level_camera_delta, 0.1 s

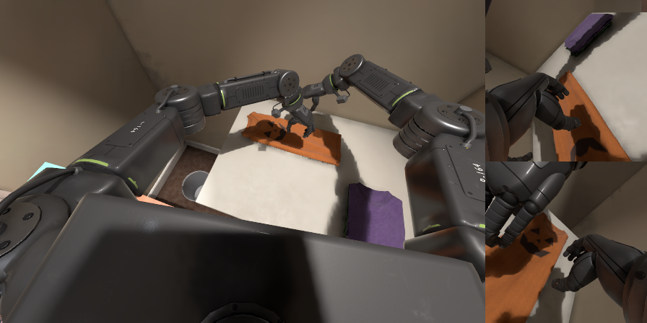R 244 490 488, 0 100 0, -94 0 34, 48, tips 13 9 104, 18 70 105, 3 69 105, -11 70 102, -23 71 92. L 203 490 369, 0 100 0, -94 0 34, 47, tips 12 -9 104, 17 -69 105, 3 -70 105, -11 -70 102, -23 -71 92. Base. Camera 606, 0 89 45, 100 0 0

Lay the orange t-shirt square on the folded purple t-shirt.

R500529500500500500501t500500500i500500500r500500500l500500500 L500529499t500500500i500500500r500500500l500500500 B500500500
